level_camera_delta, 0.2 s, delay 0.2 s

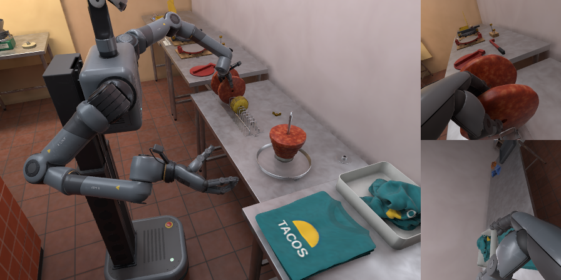R 21 575 629, 83 -8 55, 53 42 -74, 96, tips 17 -13 122, 29 106 123, 6 107 125, -18 107 121. L 101 815 1613, 35 93 13, 35 0 -94, 34, tips 17 -22 123, 26 -72 125, 6 -72 124, -15 -72 121. Base. Camera 1775, -1 61 79, 100 2 0

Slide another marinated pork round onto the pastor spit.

R500500500 L500500500500500500489t500494500i500507500m500506500r501508500 B500500500
